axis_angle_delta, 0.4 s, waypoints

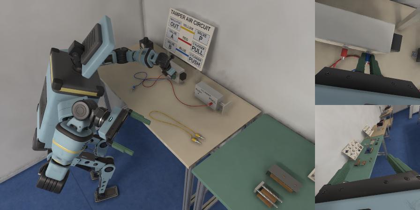R 272 -630 455, 69 -67 -26, -72 -67 -19, 110. L 707 101 53, 43 14 -89, 30 -96 0, 14. Base. Camera 191 -1105 1065, 22 68 -70, 94 -35 -4

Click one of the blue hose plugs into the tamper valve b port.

right position: -0.1 0.0 0.0
left position: 0.0 0.0 0.0; gripper: 0.0
base: 0.0 0.0 0.0
